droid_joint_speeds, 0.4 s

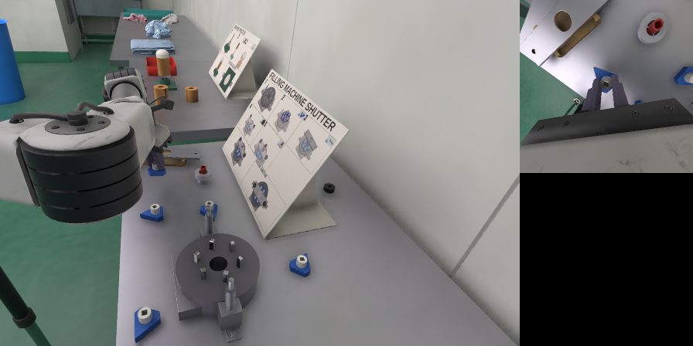R joints 25 93 -95 132 -101 72 44, 528 290 76, 10 25 -96, 92 -40 -1, 19. Torso joints 683. Base. Camera 720 -371 503, 10 82 -56, 99 -6 8

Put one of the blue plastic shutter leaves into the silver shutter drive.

[0.36, 0.15, 0.22, 0.09, 0.26, 0.19, 0.38, 1.00, 0.000, 0.000, 0.000, 0.000]
